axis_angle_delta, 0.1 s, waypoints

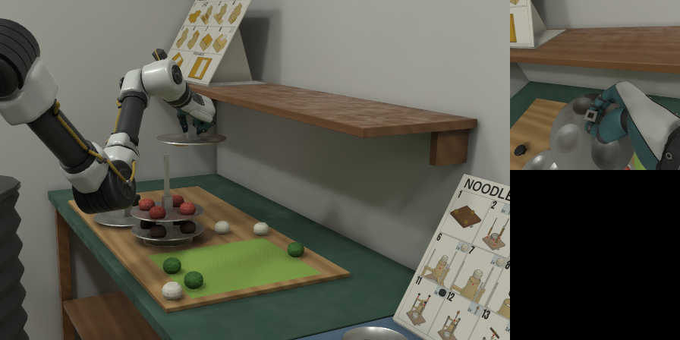R 625 -352 280, 57 31 -76, 51 -86 3, 15, tips 16 30 124, 23 60 126, 6 60 125, -10 43 56, -22 41 51. Base. Camera -989 -723 540, 97 13 -22, 13 -99 1

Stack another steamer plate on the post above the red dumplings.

position: -6.3 3.3 0.5; rotation: 0.03 -0.12 0.99 1.9; gripper: 0.1; thumb: 0.3 3.1 -1.3; index: -0.2 -1.9 -0.7; middle: 0.0 -1.3 -0.6; ring: 0.0 0.0 0.0; little: 0.1 -0.1 0.1
base: 0.0 0.0 0.0
